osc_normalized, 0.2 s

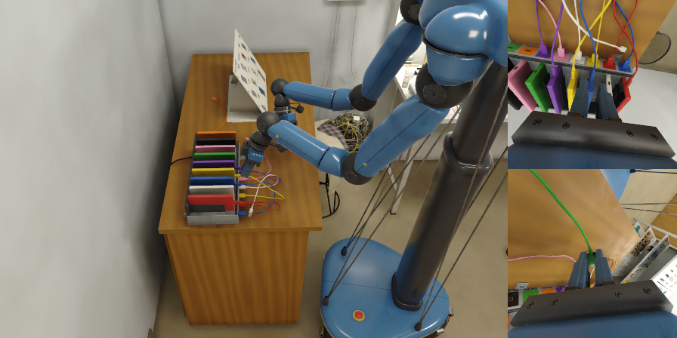R 448 -211 854, -20 52 -83, -78 42 46, 15. L 570 12 903, 34 6 -94, -17 99 0, 18. Base. Camera 342 1067 1915, 13 -72 -68, -99 -17 -1

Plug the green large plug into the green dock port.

[0.058, 0.227, 0.080, -0.025, 0.083, -0.181, 0.99, 0.000, 0.000, 0.000, 0.000, 0.000, 0.000, 0.62, 0.000, 0.000, 0.000]
